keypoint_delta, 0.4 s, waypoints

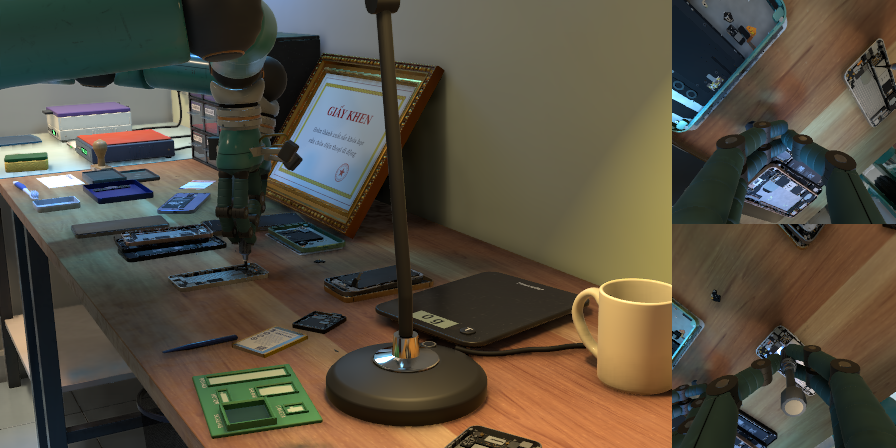R -133 326 1248, 1 100 0, -31 0 -95, 4, tips 0 -10 145, 12 10 146, -12 12 145. L -161 357 1396, -20 95 -23, -34 -29 -90, 0, tips 0 6 145, 12 -4 146, -12 -3 146. Base. Camera 391, -1 25 97, 100 2 0

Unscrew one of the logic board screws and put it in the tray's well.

R500499500499500496501500504t500516492i500490496m500485494 L500500500t500498499i500502499m500502500 B500500500
